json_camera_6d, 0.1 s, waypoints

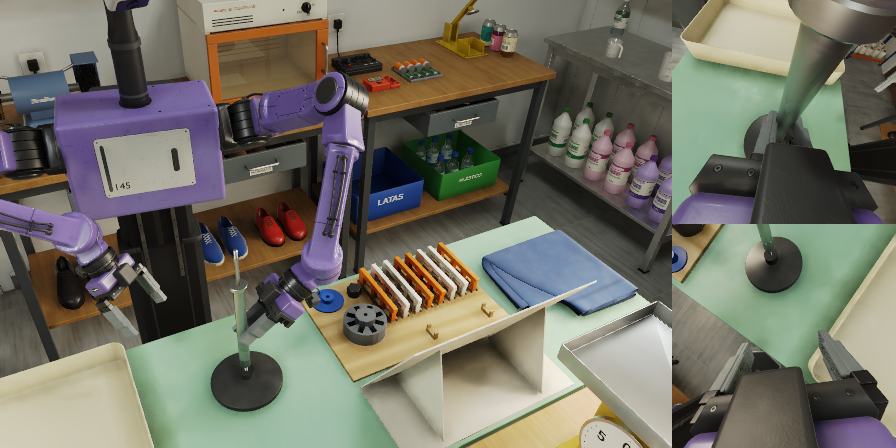R -392 183 1195, 50 78 37, -32 56 -76, 94. L -179 214 1139, -73 68 5, -46 -55 70, 21. Base. Camera 1006, 3 -80 -60
{"right": {"position": [-0.392, 0.183, 1.195], "rotation": [0.804, -0.266, -0.532, -0.318, 0.564, -0.762], "gripper": 0.094}, "left": {"position": [-0.179, 0.214, 1.139], "rotation": [-0.505, -0.485, -0.714, -0.463, -0.546, 0.698], "gripper": 0.021}, "base": [0.000, 0.000, 0.000]}

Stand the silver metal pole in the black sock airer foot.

{"right": {"position": [-0.392, 0.183, 1.195], "rotation": [0.802, -0.264, -0.535, -0.323, 0.563, -0.761], "gripper": 0.094}, "left": {"position": [-0.179, 0.219, 1.142], "rotation": [-0.503, -0.484, -0.716, -0.463, -0.549, 0.696], "gripper": 0.000}, "base": [0.000, 0.000, 0.001]}
